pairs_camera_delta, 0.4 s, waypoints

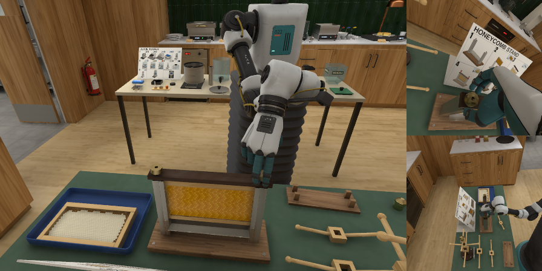R 143 89 539, 2 86 50, -45 46 -76, 38, tips 15 21 124, 24 73 125, 6 73 125, -10 42 57, -22 42 53. Base. Camera 599, -2 -86 -50

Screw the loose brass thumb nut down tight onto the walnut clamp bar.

position x=-1 y=+0 z=-1 rotation rx=-1.3 ry=-45.8 rz=-26.5 grip=-6 thumb thumb_x=+0 thumb_y=+4 thumb_z=+0 index index_x=+0 index_y=-3 index_z=+0 middle middle_x=+1 middle_y=-4 middle_z=+0 ring ring_x=+0 ring_y=-2 ring_z=+8 little little_x=+1 little_y=-3 little_z=+7 | base forward=+0 left=+0 turn_left=+0.0
